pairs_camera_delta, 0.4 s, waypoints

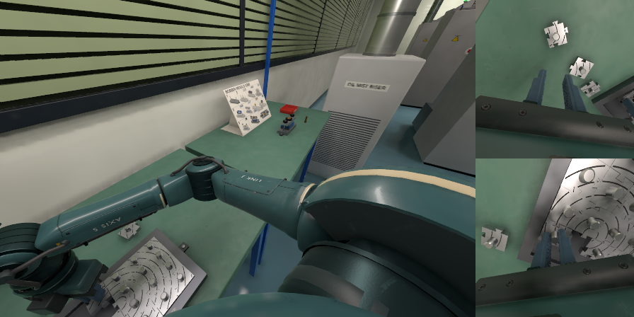R -322 303 352, 1 81 59, 100 -4 4, 13. L -555 212 362, 0 80 59, 100 -1 1, 28. Base. Camera 495, 0 -81 -59

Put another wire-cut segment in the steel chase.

R: position x=+0 y=+2 z=+2 rotation rx=+0.5 ry=-0.3 rz=+0.4 grip=+15 | L: position x=+1 y=+0 z=+0 | base forward=+0 left=+0 turn_left=+0.0
